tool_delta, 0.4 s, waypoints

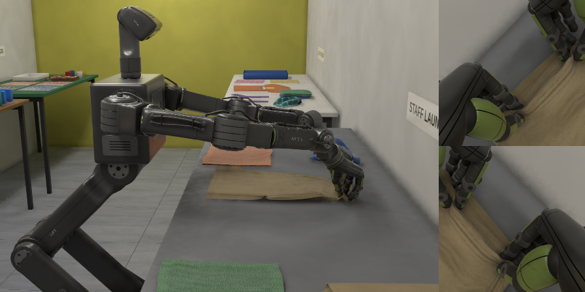R 379 520 1501, 2 99 16, 96 -7 29, 1, tips 18 32 124, 22 49 125, 2 48 125, -12 48 122, -28 49 109. L 387 520 1619, 1 99 -15, -89 7 45, 0, tips 16 -38 124, 21 -53 126, 3 -52 126, -13 -47 121, -28 -49 109. Base. Camera 539, 0 24 97, 100 1 0

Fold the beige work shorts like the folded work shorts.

R497497500501500501499t501533486i497481491m503490496r500499499l500501500 L497504501499499500500t503469485i498522490m502511494r500500500l500500500 B500500500
